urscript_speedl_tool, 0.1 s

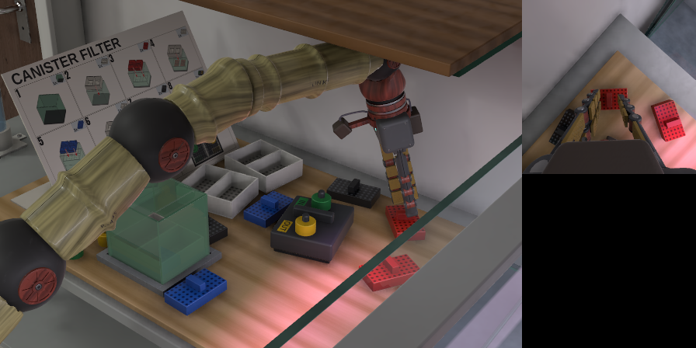R 249 760 1230, 26 97 2, 8 0 -100, 36. Base. Camera 1681, 0 50 87, 100 0 0

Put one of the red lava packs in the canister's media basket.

speedl(in_tool([-0.010, -0.001, 0.041, 0.02, -0.03, 0.01]), a=5)
rq_move(185)
set_base([0.000, 0.000, 0.00])
